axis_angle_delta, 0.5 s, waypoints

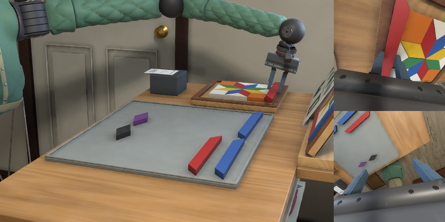R 774 -78 449, 0 0 -100, 0 -100 0, 110. L 835 719 52, -20 -8 -98, -92 -32 22, 26. Camera 1659 -901 508, -60 74 -29, 77 63 0

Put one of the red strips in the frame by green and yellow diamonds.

right position: 0.0 0.0 0.0; rotation: 0.88 -0.48 0.01 0.1
left position: 0.0 -0.1 -0.6; gripper: 1.8
